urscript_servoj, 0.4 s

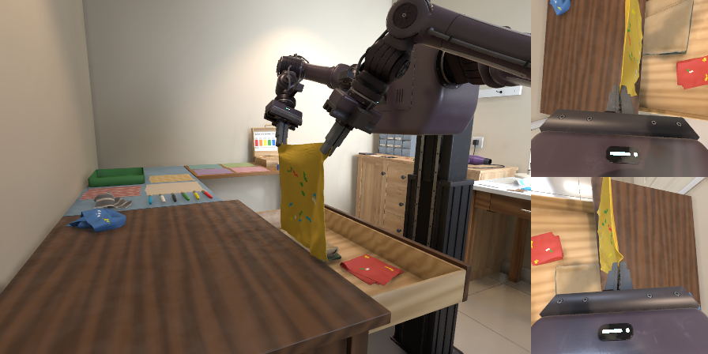R joints 127 63 -124 134 -46 3 -114, 427 -108 400, 30 45 -84, 94 0 34, 2. L joints 50 59 -35 132 -84 -7 57, 424 131 399, 31 -45 -84, -94 -1 -34, 2. Torso joints 744. Base. Camera 803 691 451, -37 -91 -17, -93 38 0
servoj([2.2146, 1.1035, -2.1644, 2.3386, -0.8039, 0.0604, -1.9850]) # right
rq_move(250) # right
servoj([0.8640, 1.0261, -0.6137, 2.3014, -1.4631, -0.1238, 0.9880]) # left
rq_move(251) # left
set_torso([0.744])
set_base([0.000, 0.000, 0.0000])

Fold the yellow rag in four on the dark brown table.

servoj([2.2146, 1.0998, -2.1632, 2.3388, -0.8036, 0.0597, -1.9814]) # right
rq_move(242) # right
servoj([0.8621, 1.0299, -0.6118, 2.3017, -1.4614, -0.1210, 0.9844]) # left
rq_move(255) # left
set_base([-0.001, 0.007, 0.0001])
